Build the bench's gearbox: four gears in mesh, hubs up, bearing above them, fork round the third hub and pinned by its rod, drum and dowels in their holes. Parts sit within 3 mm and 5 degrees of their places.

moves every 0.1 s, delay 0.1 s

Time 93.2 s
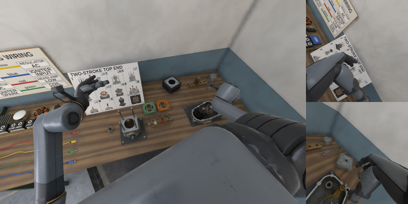C557 R607644348509599509589487544046t517505621i528593625m506544575r487540566e611580250 L438597342562511578574460446096t517513622i529394623m506393625r482393621e428620210

R520502493510507495500t500510491i499489485e496501486
R520504493510508495500t500503496i499490490e494505487
R521504493510508496500t500503499i500497495e493507489
R521505492509509496500i500497498e493508491
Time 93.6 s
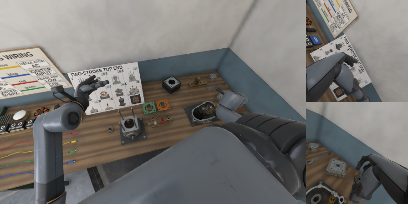C557 R616644346517596523592476531027t517517608i527577610m506544575r487540566e609581243 L438597342562511578574460446096t517513622i529394623m506393625r482393621e427620210

R522507492508510496500t500502499i500498499e493509494
R523508493508511497500t501506498i500493498m500500498r500500499e493510496
R525510493507512499500t500501500i500498500m500500499r500499500
R525510493506512502500t500507499i499493498m500500498r500500498
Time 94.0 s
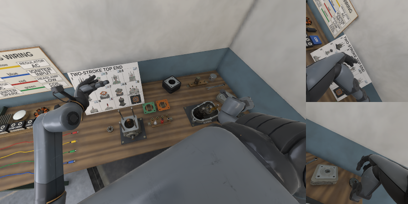C557 R626647343526591532594468514022t517520607i526573608m506544575r487540566e606584240 L438596342562511578574460446096t517513622i529394623m506393625r482393621e427620210

R526512493505511504500t499497501i500502501m500500501r500500501
R526513493504511506500t500497500i500503501
R524514493504510508500e497504501
R523515493504509509500
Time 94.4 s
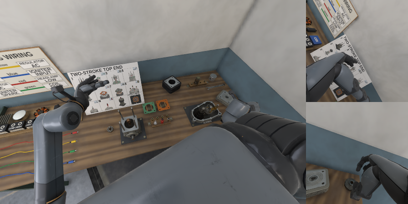C557 R638652340527590534596473495020t517521607i526572608m506544574r487540566e603589239 L438596342562511578574460446096t517513622i529394623m506393625r482393621e427620210

R522515493504507510500
R520517494504506511500
R519518495505505511500
R516520495505504510500
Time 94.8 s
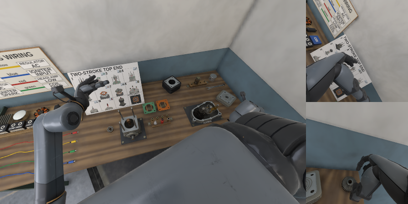C557 R647660337517591537598489483023t517519607i526573609m506544575r487540567e602590239 L438597342562511578574460446096t517513622i529394623m506393625r482393621e427620210

R513521495505503509500e499503502
R510520497504503508500
R506516498503503505500
R502512499502502503500
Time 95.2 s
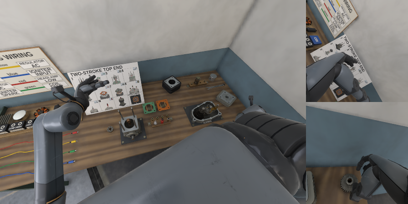C557 R653669336506590543597505477023t517519607i526573609m506544575r487540567e601592240 L438597342562511578574460446096t517513622i529394623m506393625r482393621e427620210

R500508500
R500504499501501501500
hold
R500500500500500500500
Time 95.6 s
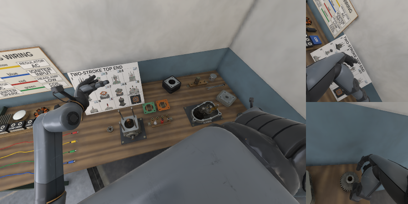C557 R653672335504589545597508475023t517519607i526573609m506544575r487540567e600594241 L438596342562511578574460446096t517513622i529394623m506393625r482393621e427620210

hold
hold
hold
R502504503
R504509506
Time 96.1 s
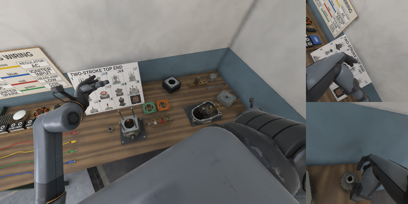C557 R653673336504589545597508475023t517519607i526573609m506544575r487540567e600594241 L438596342562511578574460446096t517513622i529394623m506393625r482393621e427620210

R503513508
R503515508
R501513507
R500510506t500502500i500497500
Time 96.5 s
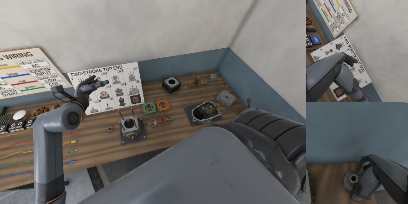C557 R655679339504589545597508476023t517519607i526573609m506544575r487540567e599597246 L438596342562511578574460446096t517513622i529394623m506393625r482393621e427620210

R500508504t500505500i500495500
R501505503
R501502501i500495500
R500501500i500495500e502498500
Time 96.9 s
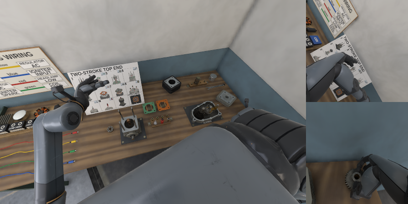C557 R655682341504589545597508476016t517524607i526569609m506544575r487540567e598599250 L438596342562511578574460446096t517513622i529394623m506393625r482393621e427620210

Rt500502500i500495500e502497500
Rt500500499i500498499
Rt501507498i500493496m500500498r500500498
Rt501513496i499487493m500500497r500500497
R499499500t501515495i499486493m500500497
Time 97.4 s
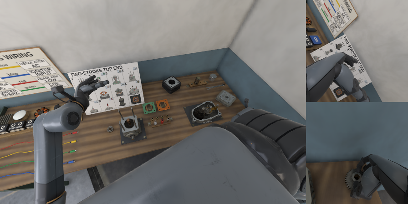C557 R655682341504589545597508476014t518525607i526565608m506544574r487540566e598599250 L438597342562511578574460446096t517513622i529394623m506393625r482393621e427620210

R500495500t502516494i499484492m500500497r500500497
R500490500500499500500t502516494i498483491m500500497r500500497
R500485500500497499500t503514495i499484492m500500497r500500497
R500482500500495499500t504516494i499483491m500500497r500500497
